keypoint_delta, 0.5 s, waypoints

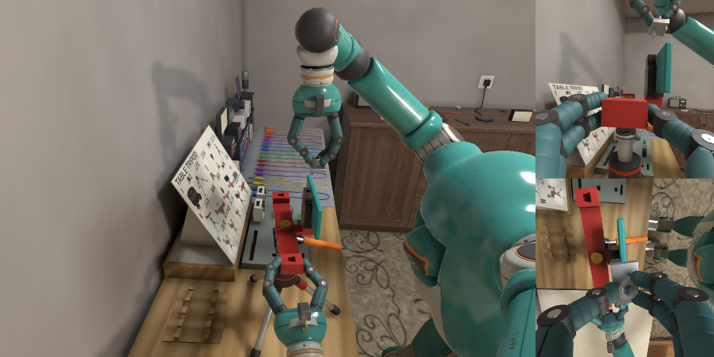R 99 297 655, 6 100 1, 100 -6 3, 10, tips 0 -13 144, 12 14 146, -12 14 146. L 52 470 526, -10 -34 94, 99 1 11, 35, tips 0 27 145, 12 -26 146, -12 -25 146. Base. Camera 747, 1 47 88, 100 -1 0

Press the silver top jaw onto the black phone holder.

R496515497509499502490500501t500531481i500472485m500472486 L500501501486499497515499500t500465485i500528489m500528489 B500500500
